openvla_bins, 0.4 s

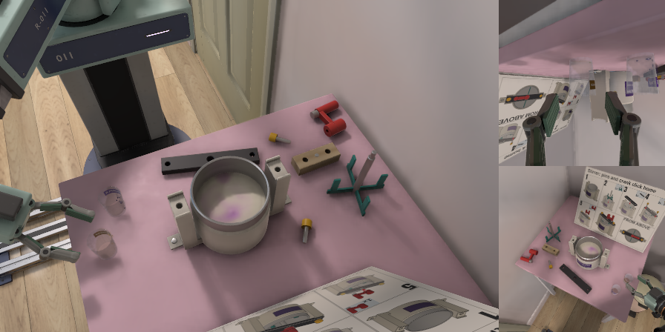R -276 112 628, 87 35 35, 12 -83 54, 58. Camera 1479, 3 -55 -84

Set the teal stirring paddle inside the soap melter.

160 83 82 135 101 151 118
